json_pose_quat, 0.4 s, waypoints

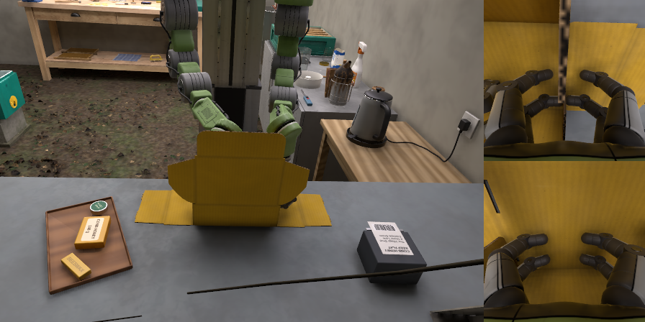R 585 -39 2, 6 1 -100, -1 100 1, 45, tips 18 -30 131, 18 31 130, -18 31 130, -18 -31 130. L 566 116 13, 8 -1 -100, 3 100 0, 38, tips 19 30 140, 18 -24 140, -18 -8 124, -18 9 126. Base. Camera 1347 -79 674, -84 9 -54, 7 100 6
{"right": {"position": [0.585, -0.039, 0.002], "rotation": [0.032, -0.006, 0.999, 0.005], "gripper": 0.045, "thumb": [0.018, -0.030, 0.131], "index": [0.018, 0.031, 0.130], "middle": [-0.018, 0.031, 0.130], "ring": [-0.018, -0.031, 0.130]}, "left": {"position": [0.566, 0.116, 0.013], "rotation": [0.042, 0.013, 0.999, -0.002], "gripper": 0.038, "thumb": [0.019, 0.030, 0.140], "index": [0.018, -0.024, 0.140], "middle": [-0.018, -0.008, 0.124], "ring": [-0.018, 0.009, 0.126]}, "base": [0.000, 0.000, 0.000]}

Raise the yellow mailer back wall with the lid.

{"right": {"position": [0.580, -0.042, -0.019], "rotation": [0.031, -0.006, 1.000, 0.001], "gripper": 0.047, "thumb": [0.019, -0.034, 0.136], "index": [0.018, 0.029, 0.134], "ring": [-0.018, -0.031, 0.131]}, "left": {"position": [0.562, 0.118, -0.004], "rotation": [0.034, 0.013, 0.999, 0.001], "gripper": 0.039, "thumb": [0.018, 0.031, 0.138], "index": [0.018, -0.024, 0.143], "middle": [-0.018, 0.000, 0.120], "ring": [-0.018, 0.000, 0.120]}}
